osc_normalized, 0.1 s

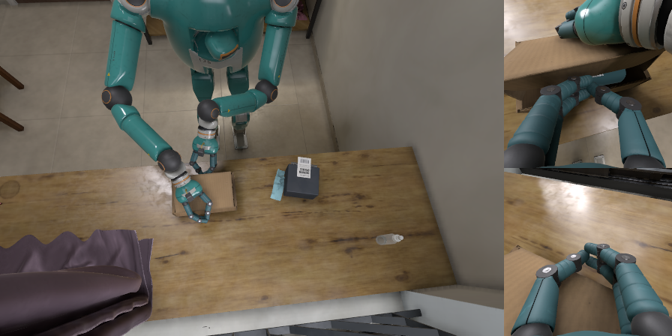R 723 -79 438, 73 39 -56, 46 -89 -1, 0, tips 0 -6 144, 12 3 146, -12 3 146. L 567 -77 458, 68 -18 -71, -26 -96 0, 0, tips 0 6 143, 12 -1 145, -12 -3 146. Base. Camera 866 31 1354, -32 7 -94, 9 99 5

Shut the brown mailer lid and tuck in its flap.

[0.012, -0.007, 0.008, 0.032, -0.066, -0.014, 1.00, 0.000, 0.000, 0.000, 0.000, 0.000, 0.000, 0.000, 0.000, 0.000, 0.000, 0.000, 0.000, 0.000, 0.000, 0.000, 1.00, 0.000, 0.000, 0.000, 0.000, 0.000, 0.000, 0.000, 0.000, 0.000, 0.000, 0.000, 0.000]
